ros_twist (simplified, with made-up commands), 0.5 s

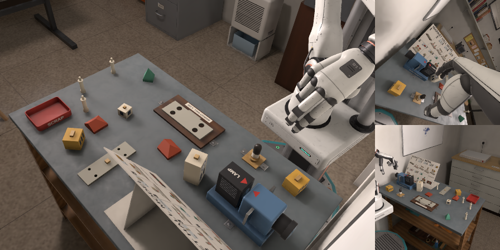R 315 116 262, 9 -26 -96, 100 0 9, 111, tips 22 0 177, 33 133 178, 9 132 178, -14 57 94, -30 56 85. Camera 964 373 849, -44 -52 -73, -80 60 6

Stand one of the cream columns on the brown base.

twist: {linear: {x: 0.003, y: -0.007, z: -0.001}, angular: {x: -0.01, y: -0.01, z: 0.00}}
gripper: {position: 0.111}
thumb: {thumb_x: 0.000, thumb_y: 0.000, thumb_z: 0.000}
index: {index_x: 0.000, index_y: 0.000, index_z: 0.000}
middle: {middle_x: 0.000, middle_y: 0.000, middle_z: 0.000}
ring: {ring_x: 0.000, ring_y: 0.000, ring_z: 0.000}
little: {little_x: 0.000, little_y: 0.000, little_z: 0.000}
